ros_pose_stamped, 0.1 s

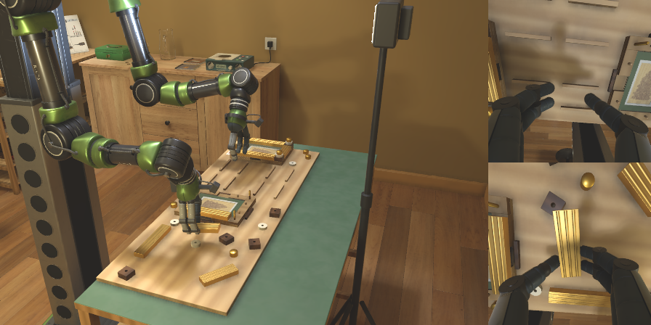R 471 -233 891, 9 -1 -100, 10 -99 2, 25, tips 0 -21 145, 12 21 147, -12 21 147. L 486 142 939, 0 0 -100, -10 -100 0, 42, tips 0 30 145, 12 -30 146, -12 -29 146. Camera 888 -1212 1572, -25 87 -43, 96 27 -1
right_pose: {position: {x: 0.4714, y: -0.2329, z: 0.8910}, orientation: {x: 0.998, y: 0.051, z: 0.046, w: 0.009}}
right_gripper: {position: 0.0250}
right_thumb: {thumb_x: 0.0000, thumb_y: -0.0209, thumb_z: 0.1449}
right_index: {index_x: 0.0115, index_y: 0.0214, index_z: 0.1469}
right_middle: {middle_x: -0.0115, middle_y: 0.0211, middle_z: 0.1466}
left_pose: {position: {x: 0.4858, y: 0.1421, z: 0.9389}, orientation: {x: 0.999, y: -0.049, z: 0.001, w: 0.000}}
left_gripper: {position: 0.0423}
left_thumb: {thumb_x: 0.0000, thumb_y: 0.0300, thumb_z: 0.1452}
left_index: {index_x: 0.0115, index_y: -0.0295, index_z: 0.1465}
left_middle: {middle_x: -0.0115, middle_y: -0.0292, middle_z: 0.1465}

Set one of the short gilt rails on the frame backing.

right_pose: {position: {x: 0.4591, y: -0.2052, z: 0.8957}, orientation: {x: 0.933, y: 0.330, z: 0.134, w: 0.044}}
right_gripper: {position: 0.0106}
right_thumb: {thumb_x: 0.0000, thumb_y: -0.0111, thumb_z: 0.1419}
right_index: {index_x: 0.0115, index_y: 0.0115, index_z: 0.1442}
right_middle: {middle_x: -0.0115, middle_y: 0.0115, middle_z: 0.1438}
left_pose: {position: {x: 0.4855, y: 0.1422, z: 0.9389}, orientation: {x: 0.999, y: -0.049, z: 0.002, w: 0.001}}
left_gripper: {position: 0.0426}
left_thumb: {thumb_x: 0.0000, thumb_y: 0.0303, thumb_z: 0.1452}
left_index: {index_x: 0.0115, index_y: -0.0290, index_z: 0.1467}
left_middle: {middle_x: -0.0115, middle_y: -0.0286, middle_z: 0.1469}
